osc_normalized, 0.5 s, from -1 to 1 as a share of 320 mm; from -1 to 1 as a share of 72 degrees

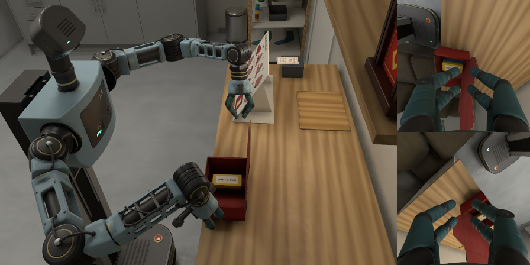R 494 -260 233, 7 26 -96, -79 60 11, 25, tips 18 -21 131, 19 21 131, -19 20 131, -19 -20 131. L 570 181 249, 2 -31 -95, 98 18 -4, 16, tips 19 18 130, 19 -14 129, -19 -14 129, -19 14 129. Base. Camera 606 -806 1033, -15 74 -66, 99 13 -8

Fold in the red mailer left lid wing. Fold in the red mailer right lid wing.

[0.250, 0.209, 0.038, 0.038, -0.058, 0.350, 0.54, 0.000, 0.000, 0.000, 0.000, 0.000, 0.000, 0.000, 0.000, 0.000, 0.000, 0.000, 0.000, 0.072, -0.036, -0.061, -0.017, -0.003, -0.091, 0.54, 0.000, 0.000, 0.000, 0.000, 0.000, 0.000, 0.000, 0.000, 0.000, 0.000, 0.000, 0.000, 0.000, 0.000, 0.000]
